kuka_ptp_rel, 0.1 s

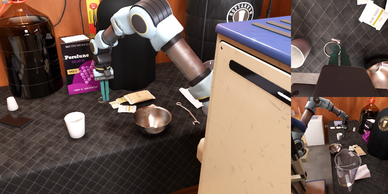R joints 43 38 -26 90 19 56 19, 454 -633 132, 0 0 -100, -100 6 0, 5. Torso joints 678. Camera 629 403 716, -29 -82 -49, -94 34 -1

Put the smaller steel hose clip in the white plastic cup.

PTP_REL {A1 -1.88, A2 0.60, A3 0.47, A4 -1.29, A5 -0.43, A6 0.39, A7 0.47}
GRIP(0.2)
